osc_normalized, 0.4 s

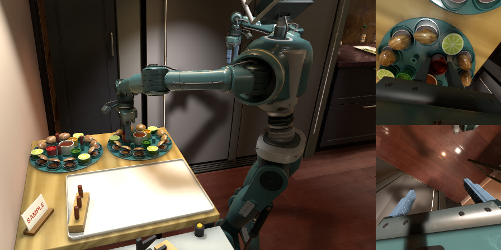R 324 -451 258, 0 0 -100, 0 100 0, 110. L 544 229 46, -1 0 -100, 77 -64 0, 36. Base. Camera -164 1240 671, 36 -83 -42, -91 -41 4

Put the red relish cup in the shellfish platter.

[0.000, 0.000, 0.000, 0.000, 0.000, 0.000, -1.00, 0.002, 0.000, -0.065, 0.003, 0.002, 0.004, 0.15, 0.000, 0.000, 0.000]
